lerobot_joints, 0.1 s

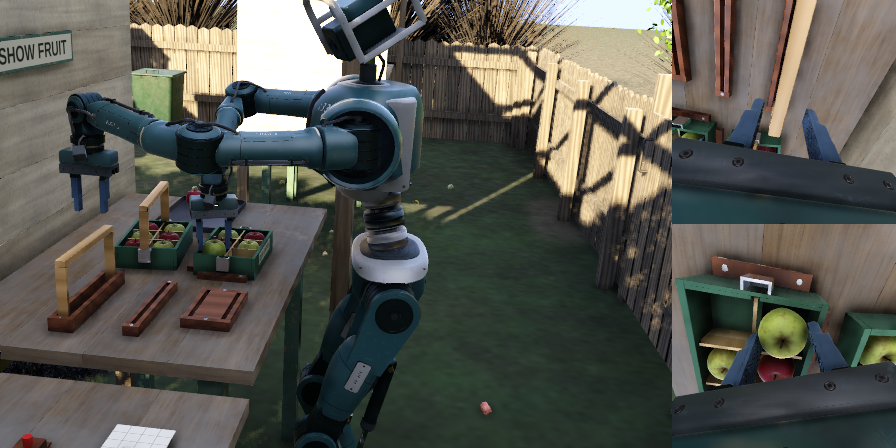R joints 91 19 -112 106 -94 69 -19, 379 -33 70, -1 0 -100, 96 29 -1, 54. L joints 89 21 -80 55 83 -98 -62, 605 173 216, 0 0 -100, 99 -11 0, 46. Torso joints 451. Base. Camera 90 1670 685, 0 -95 -31, -100 -1 5
{"right_j1.pos": 91.4, "right_j2.pos": 19.1, "right_j3.pos": -111.7, "right_j4.pos": 106.0, "right_j5.pos": -94.2, "right_j6.pos": 69.1, "right_j7.pos": -19.4, "right_grip.pos": 49, "left_j1.pos": 89.2, "left_j2.pos": 20.9, "left_j3.pos": -79.5, "left_j4.pos": 55.3, "left_j5.pos": 83.2, "left_j6.pos": -97.9, "left_j7.pos": -62.4, "left_grip.pos": 42, "t1.pos": 450.8, "forward.pos": 0.0, "left.pos": 0.0, "turn_left.pos": 0.0}

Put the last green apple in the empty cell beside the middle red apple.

{"right_j1.pos": 91.4, "right_j2.pos": 19.1, "right_j3.pos": -111.7, "right_j4.pos": 106.0, "right_j5.pos": -94.3, "right_j6.pos": 69.1, "right_j7.pos": -19.3, "right_grip.pos": 47, "left_j1.pos": 89.2, "left_j2.pos": 20.9, "left_j3.pos": -79.5, "left_j4.pos": 55.3, "left_j5.pos": 83.3, "left_j6.pos": -97.9, "left_j7.pos": -62.4, "left_grip.pos": 42, "t1.pos": 450.8, "forward.pos": 0.0, "left.pos": 0.0, "turn_left.pos": 0.0}
